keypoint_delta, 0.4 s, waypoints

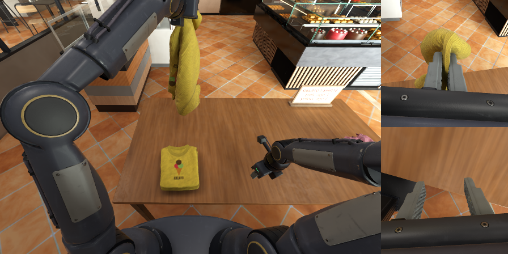R 289 608 279, 0 99 15, 92 -6 38, 51. L -14 139 626, 23 36 90, 97 0 -24, 6. Base. Head 0 49. Camera 1592, 0 75 66, 100 0 0

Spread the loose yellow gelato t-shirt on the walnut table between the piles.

R501500500499500500499500500 L501500500496500501505500499 B500421500 E501500
